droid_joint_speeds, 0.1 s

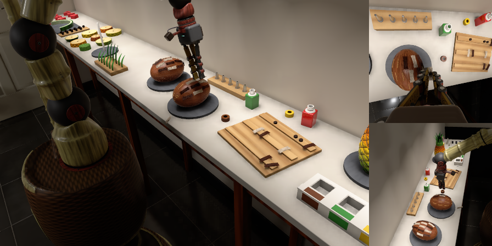R joints -11 -7 28 102 -15 57 12, 508 34 1018, 7 -21 -97, 13 -97 22, 11. Torso joints 129. Base. Camera 48 -921 1510, 30 77 -55, 90 -43 -11

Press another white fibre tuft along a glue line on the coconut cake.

[-0.47, 0.05, 0.01, -0.04, -0.04, 0.13, 0.43, 0.93, 0.000, 0.000, 0.000, 0.00]
